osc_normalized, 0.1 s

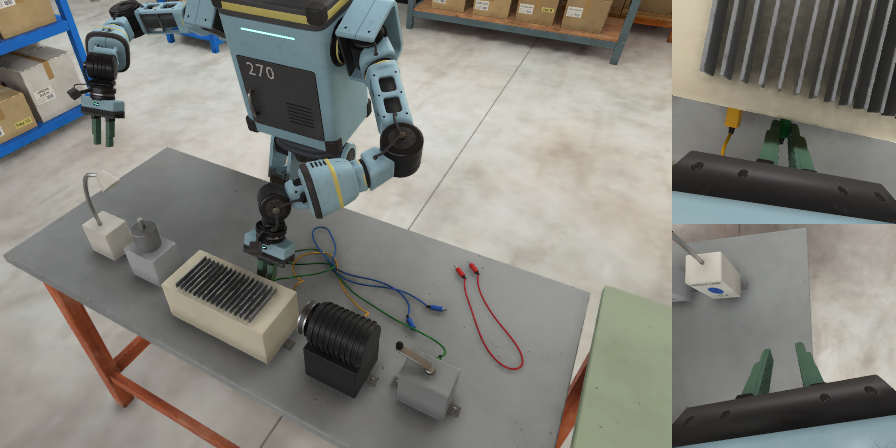R 408 -400 178, 41 7 -91, 17 -99 0, 32. L 548 259 57, 32 0 -95, 0 -100 0, 12. Base. Camera 1132 792 911, -65 -38 -66, -49 87 -1

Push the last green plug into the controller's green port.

[0.000, 0.000, 0.000, 0.000, 0.000, 0.000, 0.41, -0.017, 0.000, 0.002, 0.003, 0.003, 0.000, 1.00, 0.000, 0.000, 0.000]
